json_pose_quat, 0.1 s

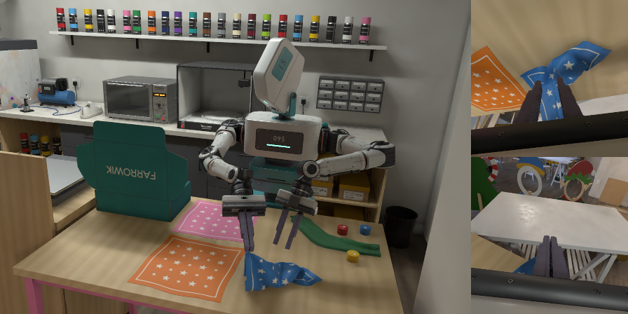R 814 37 191, 84 34 -41, 38 -93 0, 2. L 608 103 94, 48 -19 -85, 21 97 -10, 31. Base. Camera 1704 224 747, -92 -24 -32, -27 96 4
{"right": {"position": [0.814, 0.037, 0.191], "rotation": [0.104, -0.824, -0.163, -0.532], "gripper": 0.002}, "left": {"position": [0.608, 0.103, 0.094], "rotation": [0.258, 0.091, 0.959, -0.076], "gripper": 0.031}, "base": [0.000, 0.000, 0.000]}

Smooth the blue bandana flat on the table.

{"right": {"gripper": 0.000}, "left": {"position": [0.619, 0.074, 0.075], "rotation": [0.269, 0.124, 0.953, -0.068], "gripper": 0.029}}
